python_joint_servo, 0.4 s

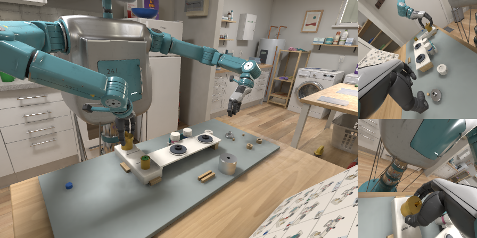R joints 95 40 -115 107 124 -54 -82, 336 -115 92, -1 1 -100, -64 77 1, 55, tips 15 12 124, 24 81 126, 6 82 126. L joints 72 55 -73 72 115 -70 -72, 512 316 121, 0 -2 -100, -18 98 -2, 23, tips 16 -20 107, 17 -73 107, 6 -44 74. Torso joints 373. Base. Camera 898 -439 436, -63 67 -39, 71 70 5
right.servo_j([1.659, 0.695, -2.010, 1.870, 2.166, -0.935, -1.440])
right.gripper.move(0.055)
right.move_thumb(0.015, 0.012, 0.124)
right.move_index(0.024, 0.081, 0.126)
right.move_middle(0.006, 0.082, 0.126)
left.servo_j([1.262, 0.960, -1.272, 1.252, 2.002, -1.225, -1.265])
left.gripper.move(0.023)
left.move_thumb(0.016, -0.020, 0.107)
left.move_index(0.017, -0.073, 0.107)
left.move_middle(0.006, -0.044, 0.074)
torso.move(0.373)
base.move(0.000, 0.000, 0.000)

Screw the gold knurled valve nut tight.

right.servo_j([1.635, 0.408, -1.970, 1.653, 2.152, -1.426, -2.041])
left.gripper.move(0.024)
left.move_index(0.017, -0.074, 0.107)
